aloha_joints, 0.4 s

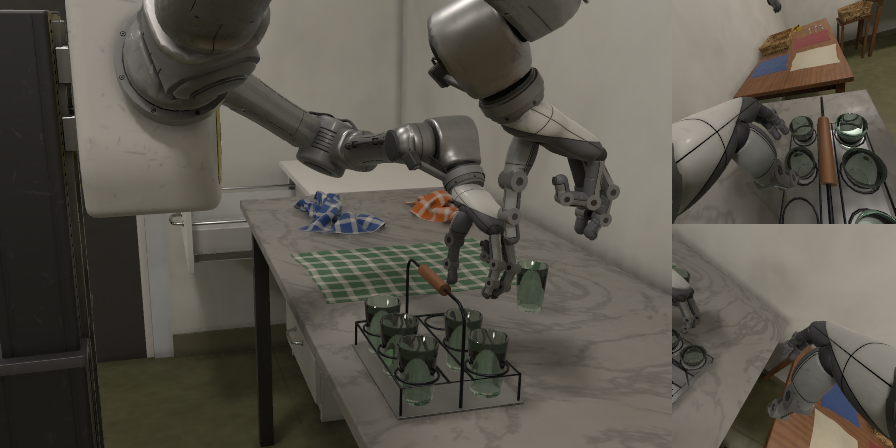R joints 107 107 -110 134 -110 50 -124, 450 -351 1100, 0 1 -100, 100 1 0, 79, tips 11 4 134, 25 99 136, 7 98 135, -11 43 71. L joints 50 30 -62 117 59 -62 26, 493 -84 940, -23 -11 -97, -42 91 0, 60, tips 12 -13 134, 26 -89 135, 7 -89 135, -11 -43 71. Torso joints 786. Base. Camera 17 -1043 1319, 26 93 -26, 96 -27 0
[0.880, 0.531, -1.080, 2.034, 1.028, -1.085, 0.454, 0.58, 0.012, -0.013, 0.134, 0.026, -0.089, 0.135, 0.007, -0.089, 0.135, -0.011, -0.043, 0.071, 1.869, 1.873, -1.923, 2.334, -1.918, 0.881, -2.172, 0.76, 0.011, 0.004, 0.134, 0.025, 0.099, 0.136, 0.007, 0.098, 0.135, -0.011, 0.043, 0.071, 0.786, 0.000, 0.000, 0.000]

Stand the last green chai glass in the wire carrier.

[0.932, 0.563, -1.037, 1.951, 1.153, -1.069, 0.353, 0.64, 0.011, -0.009, 0.134, 0.026, -0.093, 0.135, 0.007, -0.093, 0.135, -0.011, -0.043, 0.071, 1.869, 1.872, -1.923, 2.333, -1.918, 0.881, -2.172, 0.76, 0.011, 0.003, 0.134, 0.025, 0.098, 0.136, 0.007, 0.098, 0.135, -0.011, 0.044, 0.070, 0.786, 0.000, 0.000, 0.000]
